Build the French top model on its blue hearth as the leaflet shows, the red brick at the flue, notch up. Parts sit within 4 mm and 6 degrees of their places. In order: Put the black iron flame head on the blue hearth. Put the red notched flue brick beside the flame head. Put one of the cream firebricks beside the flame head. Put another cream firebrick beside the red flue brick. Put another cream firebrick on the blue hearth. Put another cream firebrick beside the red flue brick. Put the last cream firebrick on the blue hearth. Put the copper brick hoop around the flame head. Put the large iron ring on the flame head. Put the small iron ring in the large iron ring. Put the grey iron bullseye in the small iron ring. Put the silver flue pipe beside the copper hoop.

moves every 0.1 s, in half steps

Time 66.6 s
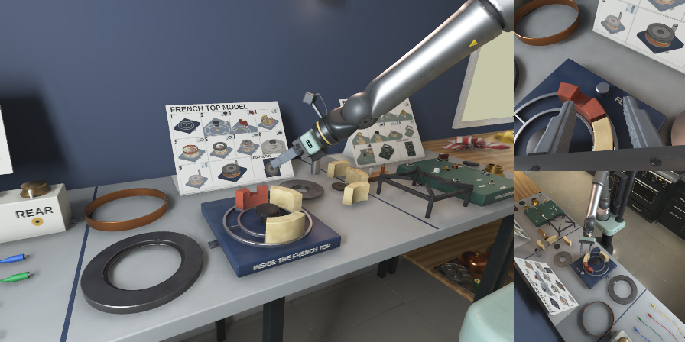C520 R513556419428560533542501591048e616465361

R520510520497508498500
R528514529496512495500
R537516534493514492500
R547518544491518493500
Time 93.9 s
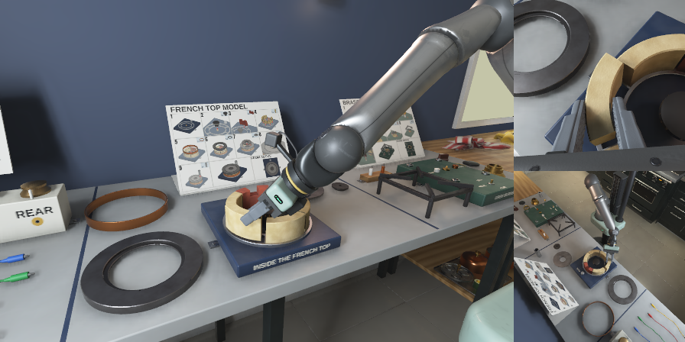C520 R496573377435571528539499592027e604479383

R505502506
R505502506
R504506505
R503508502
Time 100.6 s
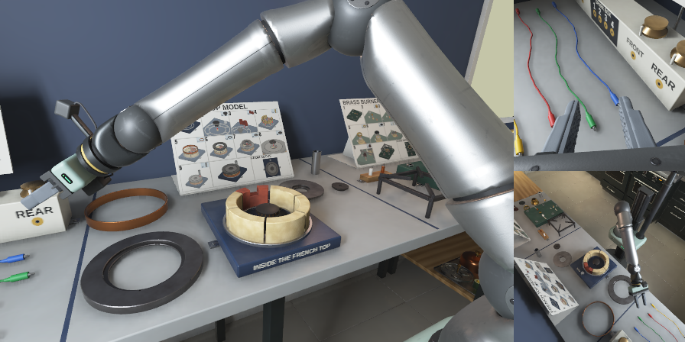C520 R402554362415552498493493599039e533484356

R468512546527452498500
R488530554529450492500
R505544555532450485500
R522554559534452476500
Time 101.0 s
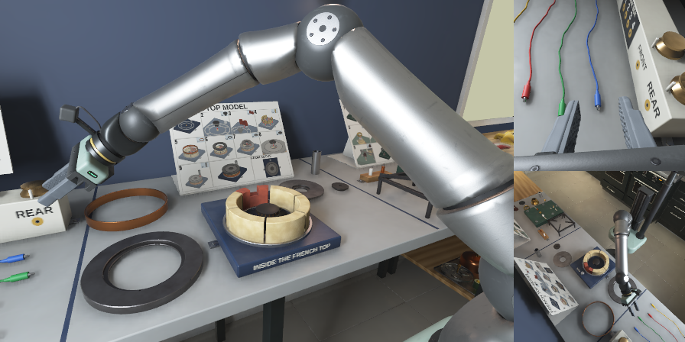C520 R398560373423560478455473585039e524493359

R538558561535456469500
R553560568535460462500
R565554569534464458500
R569544570532470456500
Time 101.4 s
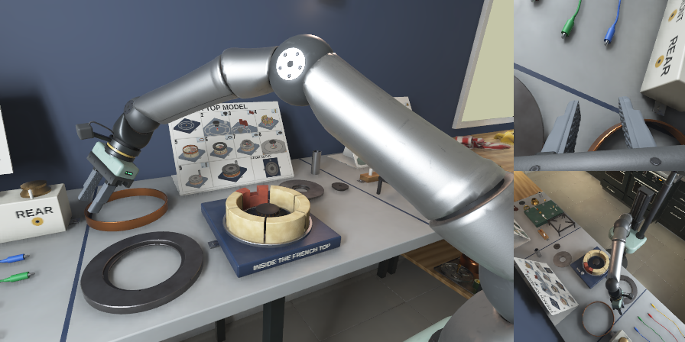C520 R408571386446581476427470561039e516502359

R572530567530474455500
R568518562526480457500
R562508554524486460500
R555500543520490465500
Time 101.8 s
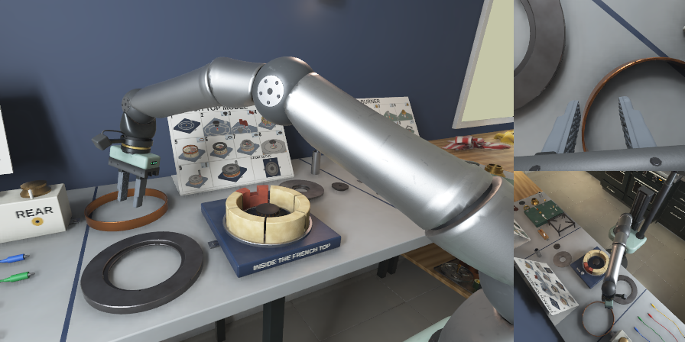C520 R425577403483598491409488540039e510509359

R544494532517494472500
R531494525511496480500
R517496514507498488500
R506498505
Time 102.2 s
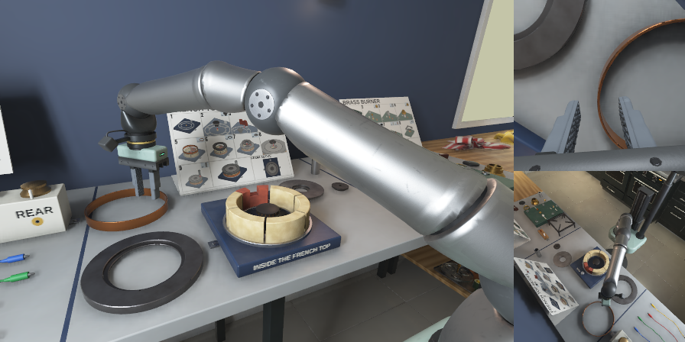C520 R432576408499600500407499536039e508512358

hold
R500500500498500499500
hold
R500502500500500500487
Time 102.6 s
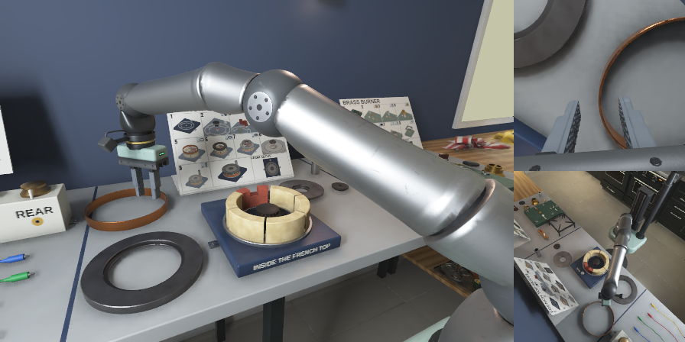C520 R432576408500600500407500536039e507513358

R504518508
R508540519
R511560524
R511570524
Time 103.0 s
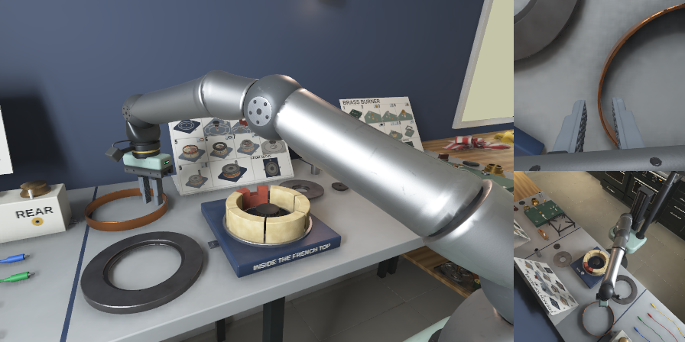C520 R434584412500600500407500536026e507515360

R508562516
R502544507
R500524500
hold
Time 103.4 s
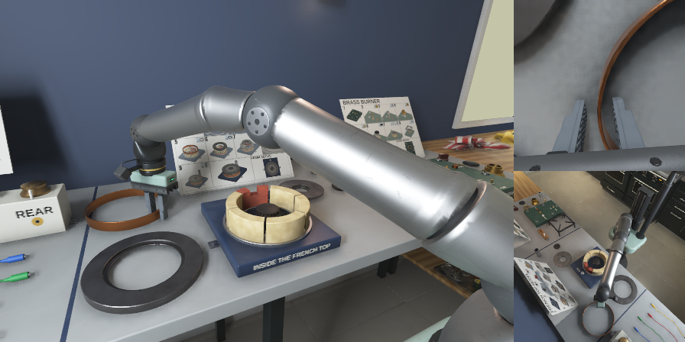C520 R435594414500600500407500536026e507519362

R500500500
R500500500500500500474
hold
hold
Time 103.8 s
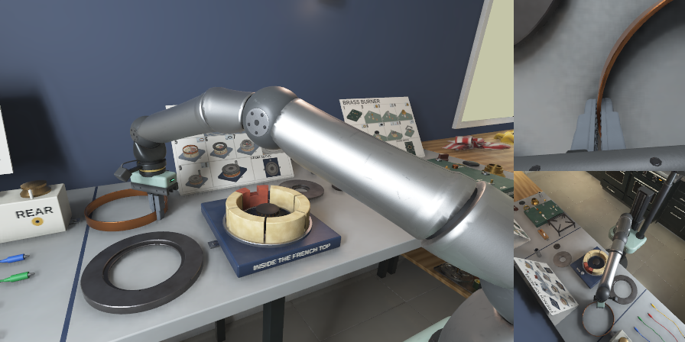C520 R435595414500600500407500536003e507519362

hold
hold
R500500500500498500500
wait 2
R506476499500494500500
R512456502500486500500
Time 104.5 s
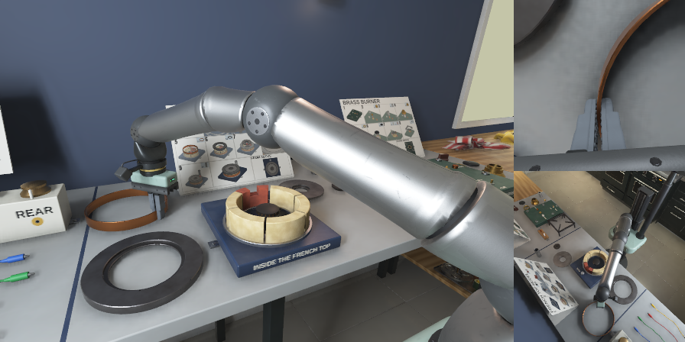C520 R436593414501600499406501534004e507518362

R518454504502476501500
R528466504502468501500
R532472505500464503500
R532472505500466503500
